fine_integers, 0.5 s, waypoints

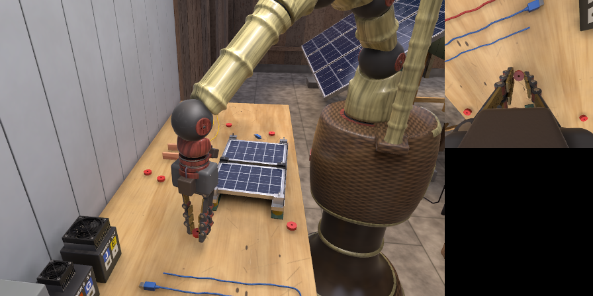R 399 601 59, 0 0 -100, 100 -5 0, 24. Base. Camera 136 1117 584, 32 -82 -47, -93 -36 -1
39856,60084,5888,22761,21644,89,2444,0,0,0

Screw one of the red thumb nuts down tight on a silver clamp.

40854,54586,8807,12927,28642,32,1388,-9,-6,1
